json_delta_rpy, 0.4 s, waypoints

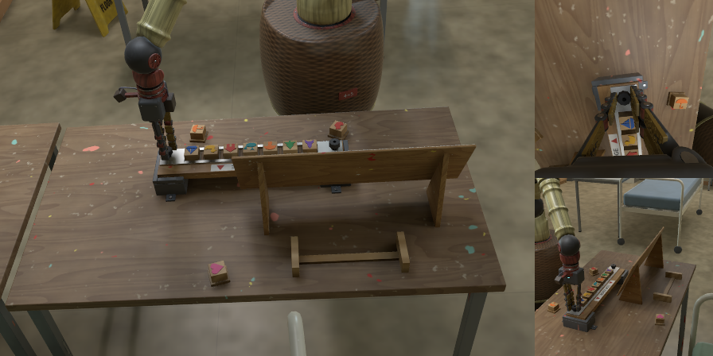R 334 -573 98, 0 0 -100, -91 42 0, 26. Base. Camera 1591 -682 1160, -69 20 -70, 35 94 -7

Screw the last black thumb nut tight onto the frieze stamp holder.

{"arm": {"position": {"x": -0.9, "y": 0.4, "z": 1.1}, "rotation": {"roll": 0.1, "pitch": 0.1, "yaw": -57.4}, "grip": 0.11}, "base": {"forward": -0.4, "left": 0.6, "turn_left": 0.0}}
